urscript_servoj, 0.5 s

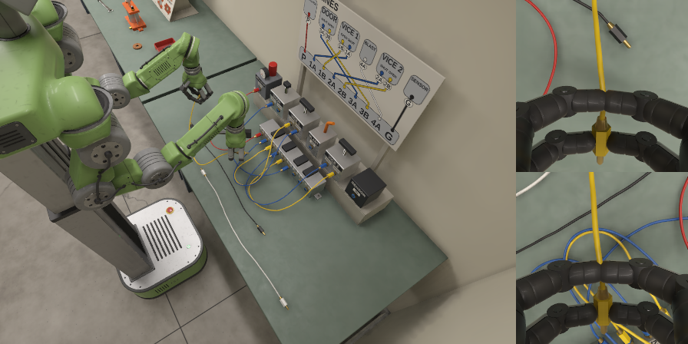R joints -3 -30 89 57 113 155 59, 450 -180 134, 0 0 -100, 53 85 0, 0, tips 19 -5 129, 18 4 129, -18 12 130, -18 -12 129. L joints -7 -29 89 56 114 155 63, 451 148 134, 0 0 -100, -53 85 0, 0, tips 18 6 129, 18 -3 129, -18 -12 129, -18 11 129. Torso joints 720. Base. Camera 151 -774 1049, 30 45 -84, 85 -53 2
servoj([-0.0517, -0.5295, 1.5609, 0.9891, 1.9761, 2.7122, 1.0215]) # right
rq_move(255) # right
set_thumb([0.019, -0.005, 0.129]) # right
set_index([0.018, 0.004, 0.129]) # right
set_middle([-0.018, 0.012, 0.130]) # right
set_ring([-0.018, -0.012, 0.129]) # right
servoj([-0.1303, -0.5086, 1.5545, 0.9725, 1.9851, 2.7114, 1.1030]) # left
rq_move(255) # left
set_thumb([0.018, 0.006, 0.129]) # left
set_index([0.018, -0.003, 0.129]) # left
set_middle([-0.018, -0.012, 0.129]) # left
set_ring([-0.018, 0.011, 0.129]) # left
set_torso([0.720])
set_base([0.000, 0.000, 0.0000])

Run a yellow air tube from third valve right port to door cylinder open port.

servoj([-0.0532, -0.5324, 1.5629, 0.9904, 1.9749, 2.7132, 1.0217]) # right
rq_move(254) # right
set_thumb([0.019, 0.012, 0.116]) # right
set_index([0.018, -0.022, 0.107]) # right
set_middle([-0.018, -0.015, 0.110]) # right
set_ring([-0.018, 0.015, 0.110]) # right
servoj([-0.1292, -0.5119, 1.5566, 0.9744, 1.9853, 2.7119, 1.1017]) # left
set_thumb([0.018, -0.010, 0.116]) # left
set_index([0.018, 0.021, 0.108]) # left
set_middle([-0.018, 0.014, 0.109]) # left
set_ring([-0.018, -0.014, 0.109]) # left
set_base([0.001, -0.015, 0.0001])
